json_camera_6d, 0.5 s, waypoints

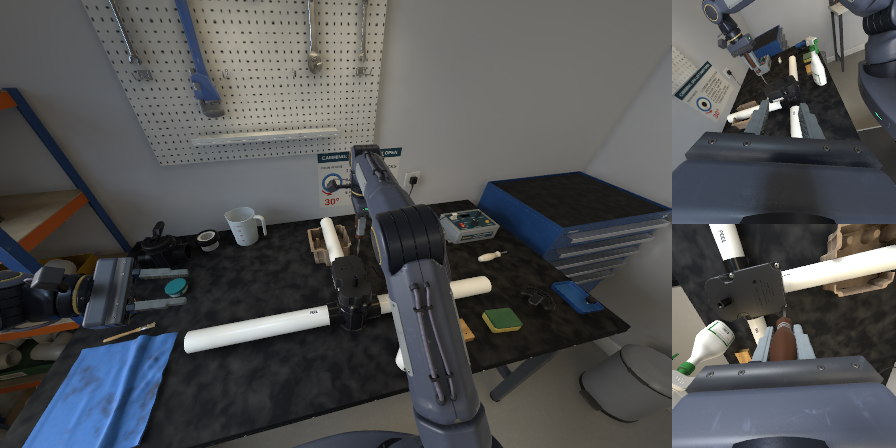R 75 12 731, 0 80 60, -10 -59 80, 27. L -301 121 451, 89 3 46, 17 90 -39, 42. Base. Camera 745, 0 -80 -61
{"right": {"position": [0.075, 0.012, 0.731], "rotation": [-0.995, 0.061, -0.078, -0.099, -0.594, 0.798], "gripper": 0.027}, "left": {"position": [-0.301, 0.121, 0.451], "rotation": [0.424, -0.426, -0.799, 0.171, 0.904, -0.392], "gripper": 0.042}, "base": [0.000, 0.000, 0.000]}

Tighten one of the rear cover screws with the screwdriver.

{"right": {"position": [0.075, 0.012, 0.731], "rotation": [-0.282, 0.579, -0.765, -0.959, -0.167, 0.228], "gripper": 0.000}, "left": {"position": [-0.301, 0.122, 0.451], "rotation": [0.425, -0.427, -0.798, 0.172, 0.904, -0.391], "gripper": 0.042}, "base": [0.000, 0.000, 0.000]}
